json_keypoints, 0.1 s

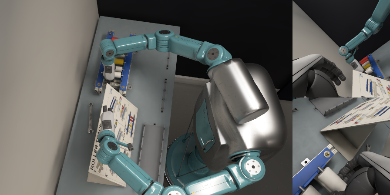R 517 -395 905, -9 -41 -91, 23 88 -42, 24, tips 15 28 124, 21 67 125, 4 67 125. L 549 -59 1127, 2 -42 -91, -1 91 -42, 39, tips 15 -20 124, 21 -74 125, 4 -74 125. Base. Camera 511 419 2365, -10 -41 -91, -99 14 4
{"right": {"points": [526.9, -345.8, 1013.6, 511.5, -414.6, 914.1, 521.5, -376.1, 895.6], "thumb": [15.0, 27.9, 124.2], "index": [20.7, 66.7, 125.4], "middle": [4.3, 66.9, 125.4]}, "left": {"points": [547.1, -8.4, 1235.7, 548.8, -32.1, 1114.5, 549.3, -85.5, 1139.2], "thumb": [15.0, -20.0, 124.3], "index": [20.6, -73.7, 125.4], "middle": [3.9, -74.0, 125.3]}, "base": [0.0, 0.0, 0.000]}

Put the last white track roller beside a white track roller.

{"right": {"points": [526.7, -345.9, 1002.7, 513.7, -408.5, 900.1, 520.2, -382.7, 887.7], "thumb": [17.0, 45.5, 118.6], "index": [20.3, 55.1, 122.3], "middle": [4.7, 59.7, 123.0]}, "left": {"points": [547.1, -8.4, 1235.7, 548.8, -32.0, 1114.4, 549.3, -85.6, 1139.3], "thumb": [15.1, -19.7, 124.3], "index": [20.6, -73.7, 125.3], "middle": [3.9, -74.0, 125.2]}, "base": [0.1, -0.2, 0.000]}
